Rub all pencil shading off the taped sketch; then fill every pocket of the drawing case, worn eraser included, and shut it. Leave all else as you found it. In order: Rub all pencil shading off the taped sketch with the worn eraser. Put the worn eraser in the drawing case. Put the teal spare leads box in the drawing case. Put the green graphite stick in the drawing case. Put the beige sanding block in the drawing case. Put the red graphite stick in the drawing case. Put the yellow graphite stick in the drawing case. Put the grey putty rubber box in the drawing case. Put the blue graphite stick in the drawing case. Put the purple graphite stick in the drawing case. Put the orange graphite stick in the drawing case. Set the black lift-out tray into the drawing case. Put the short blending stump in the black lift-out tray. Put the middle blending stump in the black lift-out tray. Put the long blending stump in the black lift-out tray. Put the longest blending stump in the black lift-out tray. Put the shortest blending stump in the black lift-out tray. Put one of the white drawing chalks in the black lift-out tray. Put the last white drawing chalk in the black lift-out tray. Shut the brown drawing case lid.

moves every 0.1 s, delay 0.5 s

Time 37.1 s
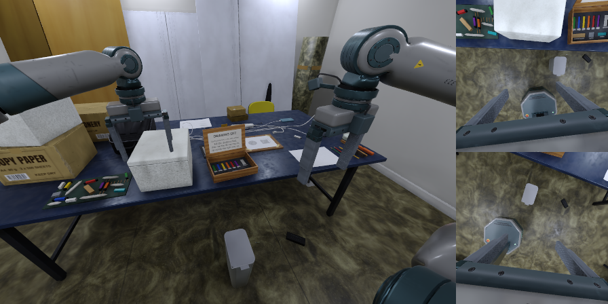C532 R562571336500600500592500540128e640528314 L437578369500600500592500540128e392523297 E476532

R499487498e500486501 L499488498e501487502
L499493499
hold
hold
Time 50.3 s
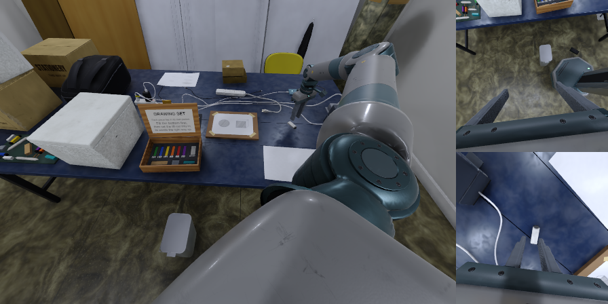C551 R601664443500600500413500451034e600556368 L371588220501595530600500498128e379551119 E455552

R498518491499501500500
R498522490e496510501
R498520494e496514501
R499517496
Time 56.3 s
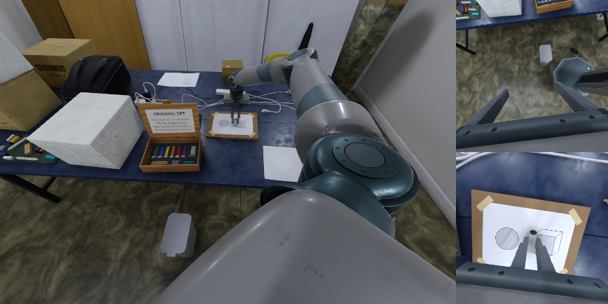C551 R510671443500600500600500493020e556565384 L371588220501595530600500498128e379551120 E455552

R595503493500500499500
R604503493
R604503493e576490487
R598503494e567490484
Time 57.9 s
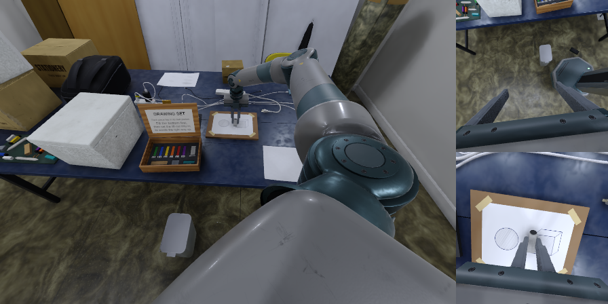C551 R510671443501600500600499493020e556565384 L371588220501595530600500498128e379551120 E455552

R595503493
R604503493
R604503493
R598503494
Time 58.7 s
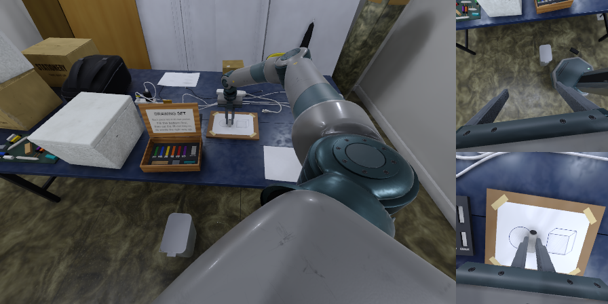C551 R510671441500600500600500493020e559564384 L372588219501595530600500498128e380551119 E455552

R408503507
R400503505
R399503504
R404504502
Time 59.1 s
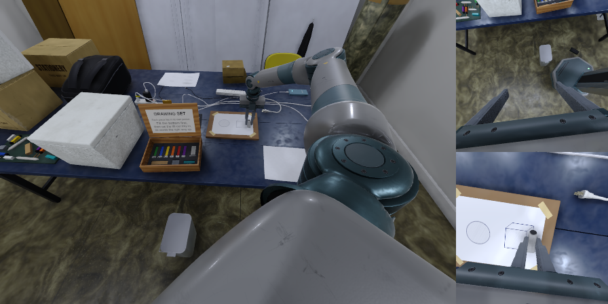C551 R534671441499600500600501494020e577563379 L371588220501595530600500498128e379551120 E455552

R432504498
R470504493
R523504492
R564503492
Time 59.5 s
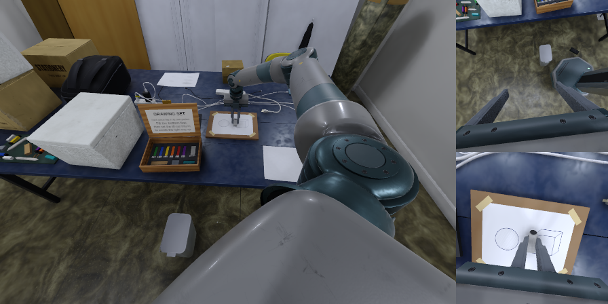C551 R510671443501600500600499493020e556565384 L371588220501595530600500498128e379551120 E455552

R595503493e580484498
R604503493
R604503493
R598503493
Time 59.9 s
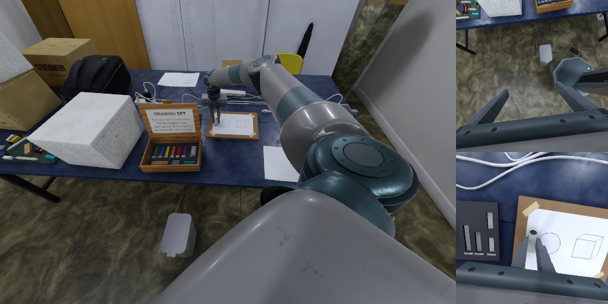C551 R485671444502600500600498494020e535569385 L372589220501595530600500498128e380551119 E455552

R570503497
R538503502
hold
hold
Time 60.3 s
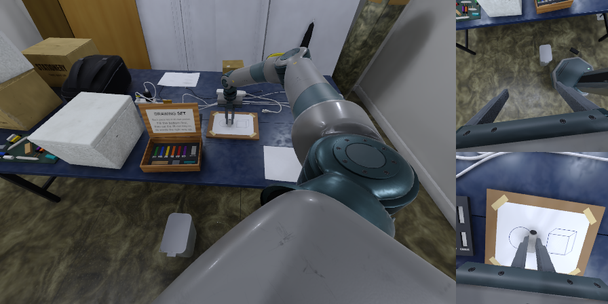C551 R510671441500600500600500493020e559564384 L372588219501595530600500498128e380551119 E455552

hold
hold
hold
R473503504
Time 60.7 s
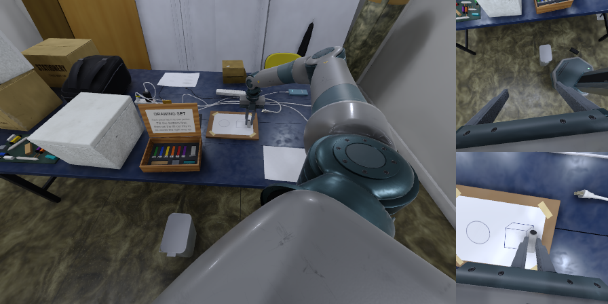C551 R535671441499600500600501494020e577562379 L371588220501595530600500498128e379551119 E455552

R441503506
R410503507500500501500
R401503506e418512514
R398503504
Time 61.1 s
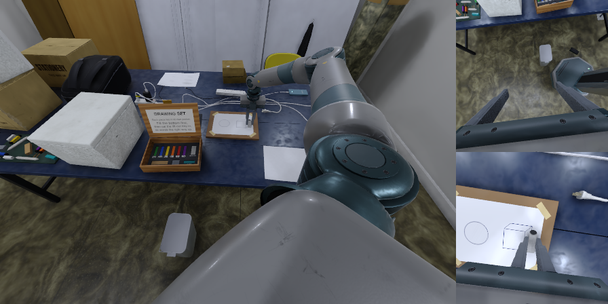C551 R535671441500600500600500494020e577562380 L371589220501595530600500498128e380551120 E455552

R403503503
R432503498
R471503494
R524503492
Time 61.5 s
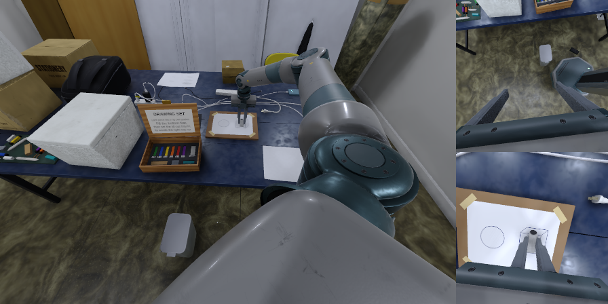C551 R519671443501600500600499493020e564564383 L371588220501595530600500498128e379551120 E455552

R565503492
R595503492
R604503493
R604503493e576491487
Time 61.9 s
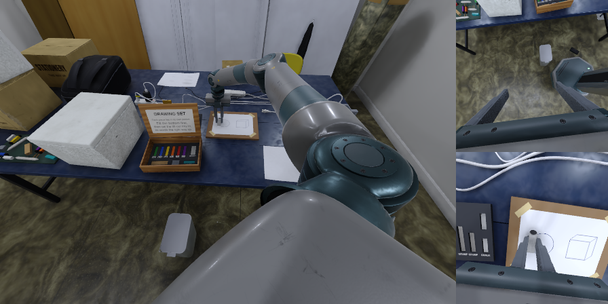C551 R488671445501600500600499493020e536568385 L371589220501595530600500498128e380551119 E455552

R597503494e566491484
R569503498
R532503502
R480503505
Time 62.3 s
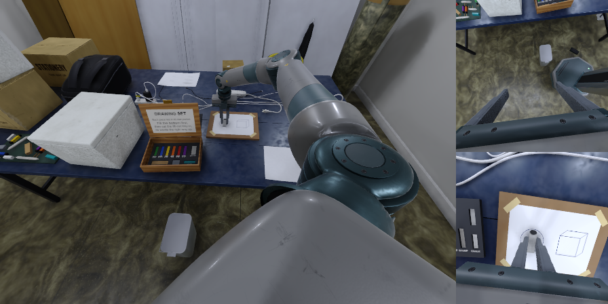C551 R503671442499600500600501493020e553565385 L372589219501595530600500498128e380551119 E455552

R439503506
R409503507
R400503505
R398503504
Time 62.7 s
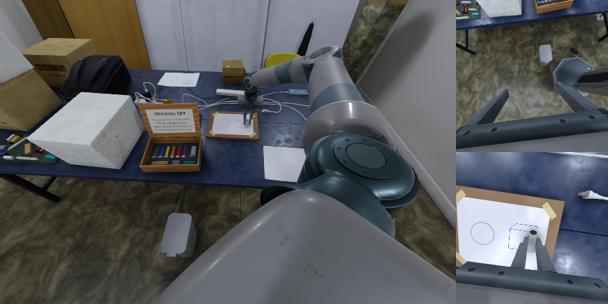C551 R534671441499600500600501493020e577562380 L371588220501595530600500498128e379551119 E455552

R404503502
R432503498
R470503493
R523503492e522494503
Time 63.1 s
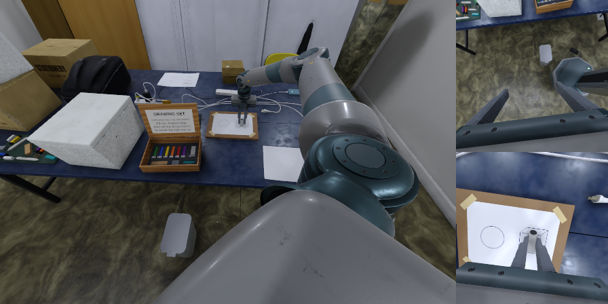C551 R519671443500600500600500493020e564564383 L371588220501595530600500498128e379551120 E455552

R565503492e559487502
R595503493e579486498
R604503493
R604503493
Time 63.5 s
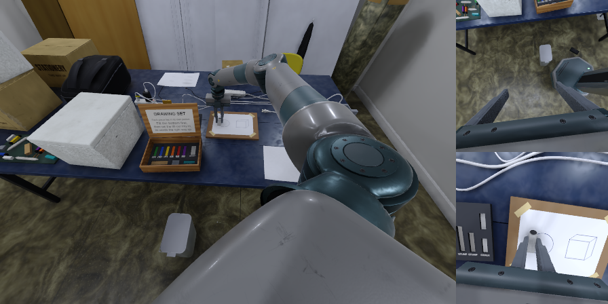C551 R488671445501600500600500493020e537569385 L371589220501595530600500498128e380551119 E455552

R598503493
R569503497
R532503502
R479503506
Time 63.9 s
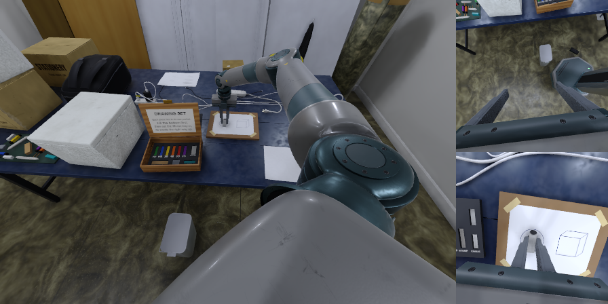C551 R503671442499600501600501493020e553564385 L372588219501595530600500498128e380551119 E455552

R439503507
R409503506e425509518
R400503505
R398503504
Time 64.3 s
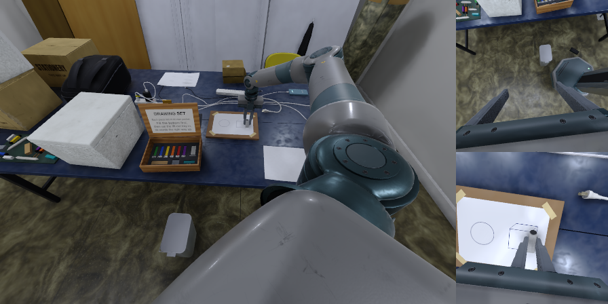C551 R534671440499600500600502493020e577562379 L371588220501595530600500498128e379551119 E455552

R404503502
R432503497
R470503493
R524503492
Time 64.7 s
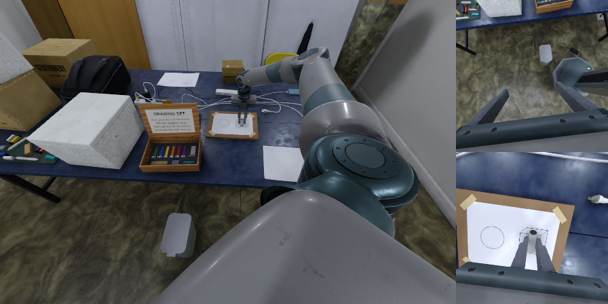C551 R519671443500600500600500493020e564564383 L371588220501595530600500498128e379551120 E455552

R565503492
R595503493
R604503493e581487492
R604503493
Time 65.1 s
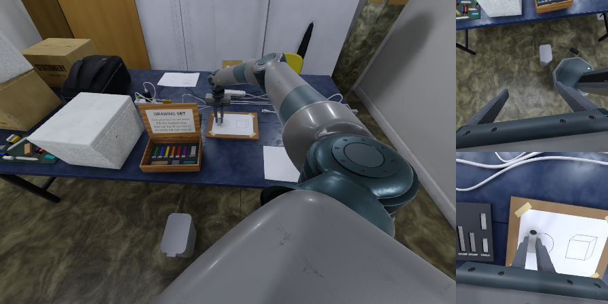C551 R488671445501600500600500493020e536568385 L371589220501595530600500498128e380551119 E455552

R597503493
R569503495
R538503497
R513503498
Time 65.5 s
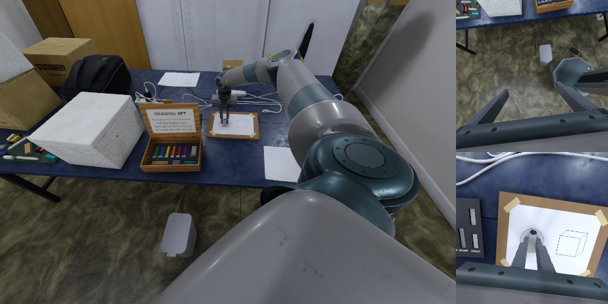C551 R503671442499600500600501493020e553565385 L372589219501595530600500498128e380551119 E455552

hold
hold
hold
hold
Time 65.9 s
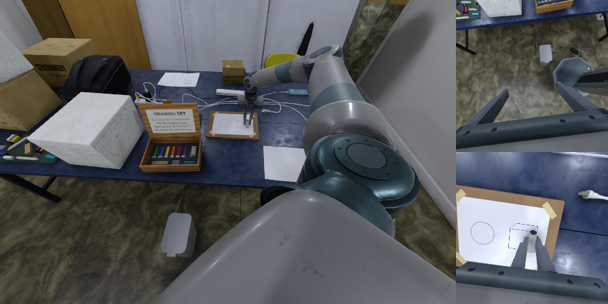C551 R534671440499600500600501493020e577561379 L371588220501595530600500498128e379551119 E455552

R504495497499500499500
R502486495499499498500
R489479486
R475475474
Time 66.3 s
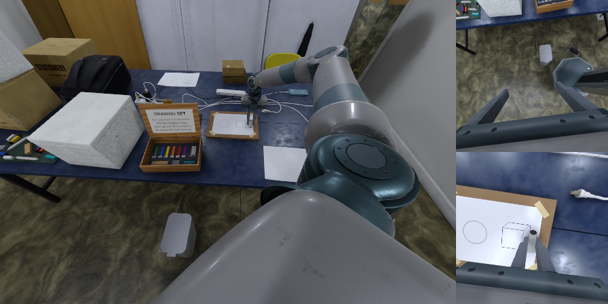C551 R537671440499600500600501493020e579561379 L371589220501595530600500498128e380551119 E455552

R460476461500499500500
R449478453500498500500
R442480449499498500500e488489505
R439481448499498500500e480488508
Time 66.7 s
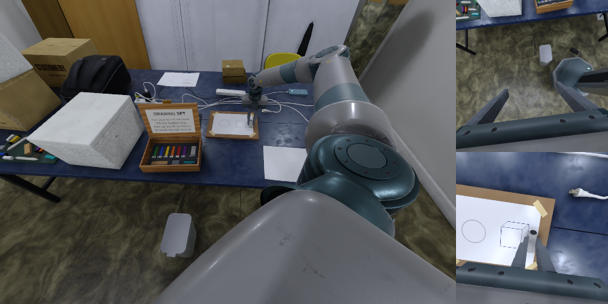C551 R537670439500600500600500493020e579560378 L371588219501595530600500498128e379551119 E455552

R438483449499498500500e472490510
R438484450499498500500e466492511
R435486453499498501500e459494512
R433488455499498501500e450496512
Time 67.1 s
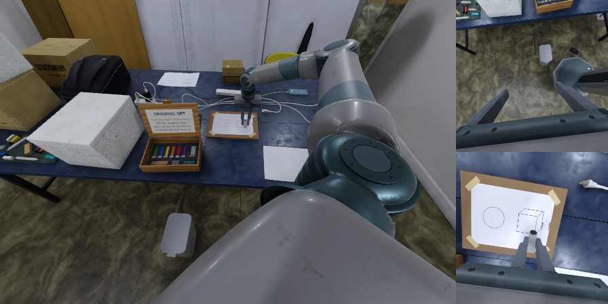C551 R525662428501600500600499495020e582556378 L371588219501595530600500498128e379551119 E455552

R431493459499498501500e444497511
R430498464500498500500
R431508472500498500500
R437517480500498500500
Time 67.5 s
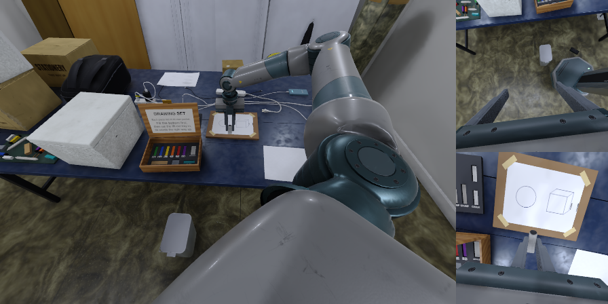C551 R503656410501600500600499497020e573552381 L371588219501595530600500498128e379551119 E455552

R455524490500498501500
R473525496
R490518500
hold
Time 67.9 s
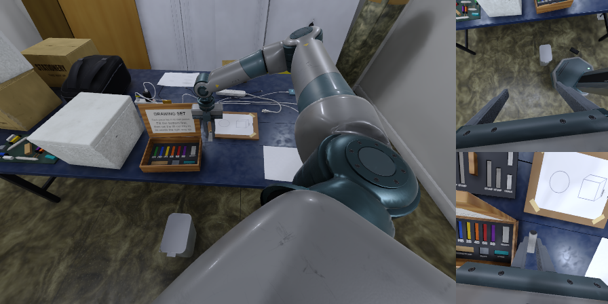C551 R478653396501600499600499500020e554551385 L371588219501595530600500498128e379551119 E455552

hold
hold
hold
hold
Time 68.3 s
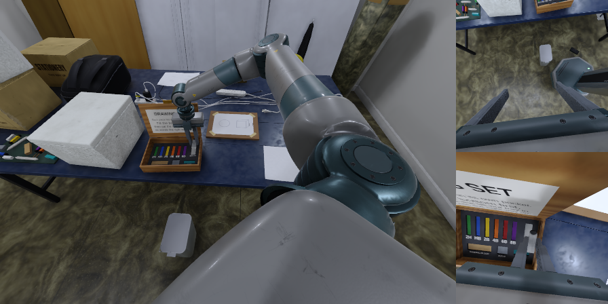C551 R460661391502600499600498502020e536556386 L372589219501595530600500498128e380551119 E455552

hold
hold
hold
hold
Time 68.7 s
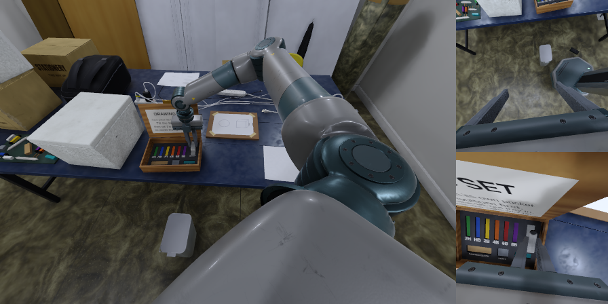C551 R459663391501600500600499502020e535558385 L372588219501595530600500498128e380551119 E455552

hold
R502499500
hold
hold
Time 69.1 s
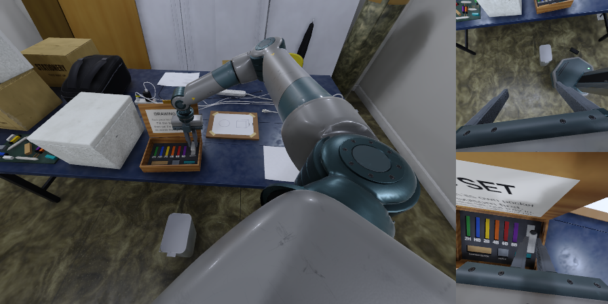C551 R459663391501600500600499502020e535558385 L372588219501595530600500498128e380551119 E455552

R501500500
hold
hold
hold
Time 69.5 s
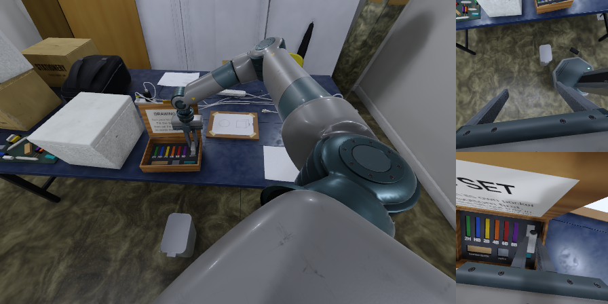C551 R459663391501600500600499502020e535558385 L372588219501595530600500498128e380551119 E455552

hold
hold
R497495501
R494491502501499501500
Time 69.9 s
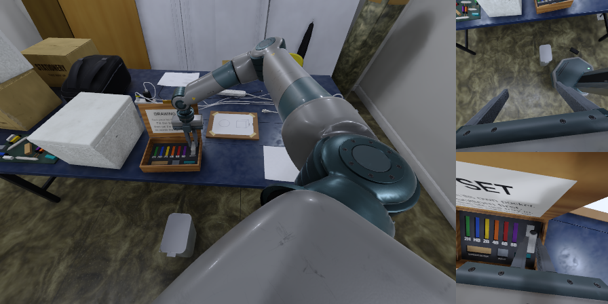C551 R459663391501600500600499502020e535558385 L372588219501595530600500498128e380551119 E455552

R494491502
hold
hold
hold
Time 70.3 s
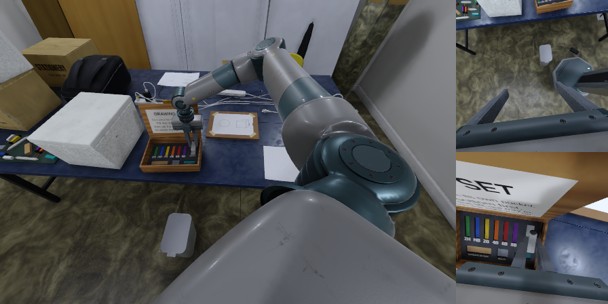C551 R459663391501600500600499502020e535558385 L372588219501595530600500498128e380551119 E455552

hold
hold
hold
R501511500500501500500
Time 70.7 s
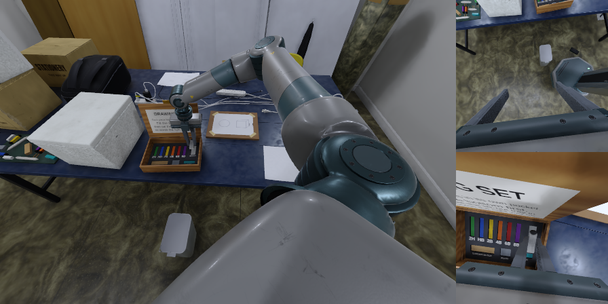C551 R457661392500600500600500503020e534557385 L372588219501595530600500498128e380551119 E455552

R500522501e491512499
R501527501e490514498 Le498500502
R500524500e493512498
R501518500e494511498
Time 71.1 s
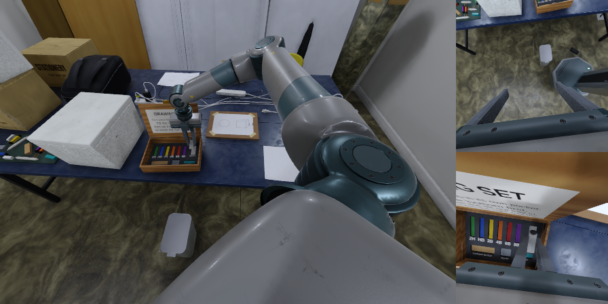C551 R457661392500600500600500503020e534557385 L372588219501595530600500498128e380551119 E455552

R501516499500500501500e494510499
R501510500 Le499500501
R501504500
hold
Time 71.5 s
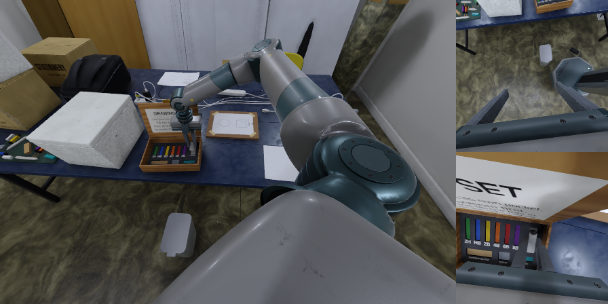C551 R457666392500600500600500502020e532559385 L372588219501595530600500498128e380551119 E455552

hold
hold
R501499500500500500510
R501499500500500500507
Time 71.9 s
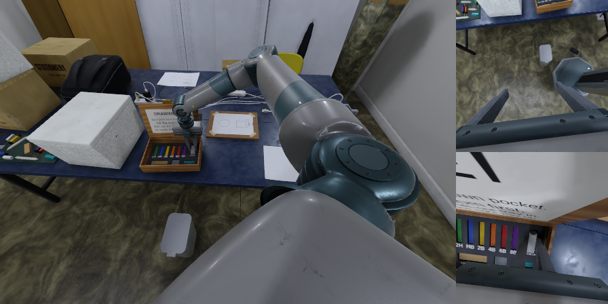C551 R457673392500600500600500502020e531562385 L372588219501595530600500498128e380551119 E455552

hold
hold
R501498499
R501491500
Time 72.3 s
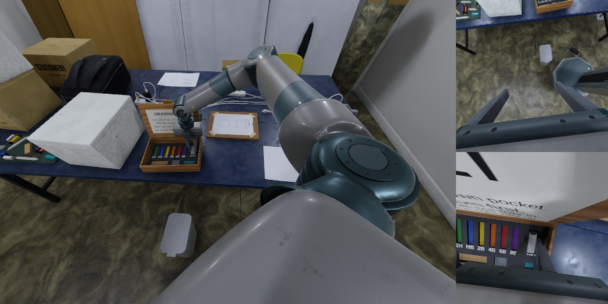C551 R457674392500600500600500502020e531563385 L372589219501595530600500498128e380551119 E455552

R501480499500502500500
R498463493500510500500
R494448483500521500500
R490436474500534500500
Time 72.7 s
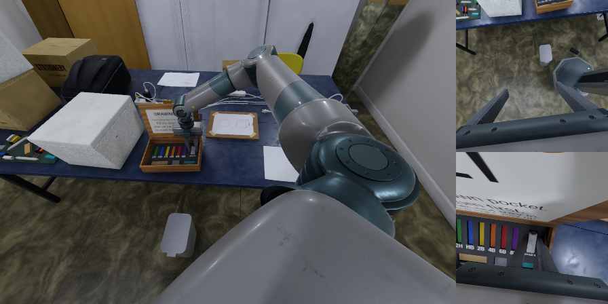C551 R457673392500600500600500502027e531563385 L372589219501595530600500498128e380551119 E455552

R489430467499543500497
R490427463499548499500
R490426461499550499500e495459497
R491427460499551499500e491457495
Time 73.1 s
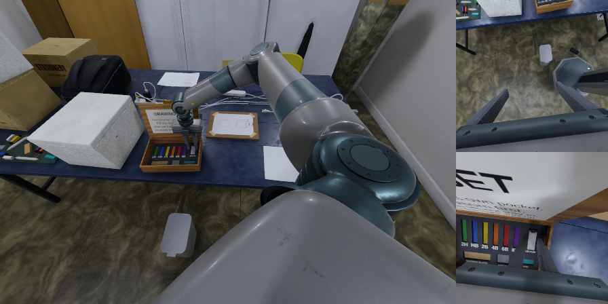C551 R457668391500600500600500498027e532559385 L372589219501595530600500498128e380551119 E455552

R491427459500551499500e489456493
R492430460499548499500e490459492
R493434462499543500500e489460490
R495446469499532500500
